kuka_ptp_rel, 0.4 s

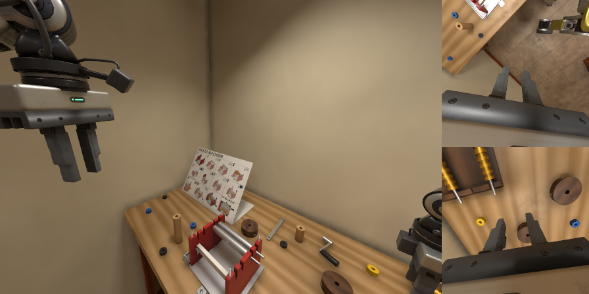R joints 104 89 -105 108 -91 89 -25, 355 -442 982, 0 -1 -100, -70 72 -1, 37. L joints 142 46 -103 97 -51 109 -46, 359 215 1268, 0 0 -100, -98 18 -1, 24. Torso joints 444. Base. Head -2 15. Camera 133 -3 1365, 96 -3 -26, -3 -100 0

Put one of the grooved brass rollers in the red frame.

R: PTP_REL {A1 -4.84, A2 3.13, A3 -0.39, A4 -20.30, A5 6.24, A6 1.84, A7 -23.67}
